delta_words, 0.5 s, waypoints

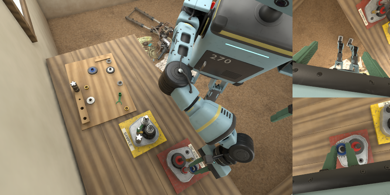R 259 670 48, -44 87 -23, -47 0 88, 22. L 517 443 161, 0 100 0, -94 0 34, 110. Base. Camera 1624, 8 88 47, 100 -9 0

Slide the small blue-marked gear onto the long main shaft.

R down 40 close 22 B500500500
